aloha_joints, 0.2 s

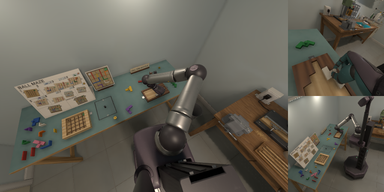R joints 39 75 58 98 88 -96 10, 496 -131 41, 23 -22 -95, -65 -76 2, 1, tips 15 35 124, 16 59 125, 6 44 65, -10 41 58, -21 41 52. Torso joints 718. Base. Camera 11 138 791, 53 -11 -84, -21 -98 0
[0.688, 1.311, 1.005, 1.708, 1.538, -1.677, 0.183, 0.01, 0.015, 0.035, 0.124, 0.016, 0.059, 0.125, 0.006, 0.044, 0.065, -0.010, 0.041, 0.058, -0.021, 0.041, 0.052, 0.718, 0.000, 0.000, 0.000]

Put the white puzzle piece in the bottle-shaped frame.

[0.694, 1.312, 1.000, 1.713, 1.533, -1.671, 0.184, 0.00, 0.016, 0.042, 0.122, 0.017, 0.053, 0.123, 0.006, 0.044, 0.065, -0.010, 0.042, 0.057, -0.021, 0.041, 0.052, 0.718, 0.000, 0.000, 0.000]
